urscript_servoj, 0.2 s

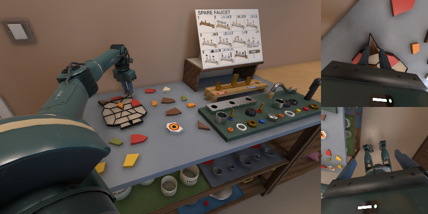R joints 145 19 -104 90 -39 97 -113, 350 -46 352, 0 0 -100, 0 -100 0, 110. L joints 83 64 -73 33 -98 86 162, 469 682 57, 12 2 -99, 25 -97 1, 27. Torso joints 338. Base. Head 45 34. Camera 92 63 434, 58 58 -57, 71 -71 0
servoj([2.5362, 0.3402, -1.8150, 1.5723, -0.6730, 1.6981, -1.9665]) # right
rq_move(0) # right
servoj([1.4481, 1.1233, -1.2740, 0.5701, -1.7088, 1.5093, 2.8299]) # left
rq_move(193) # left
set_torso([0.338])
set_base([0.000, 0.000, 0.0000])
set_head([0.7851, 0.6015])

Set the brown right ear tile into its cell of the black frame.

servoj([1.4498, 1.0912, -1.2735, 0.5001, -1.7162, 1.4941, 2.8462]) # left
rq_move(204) # left
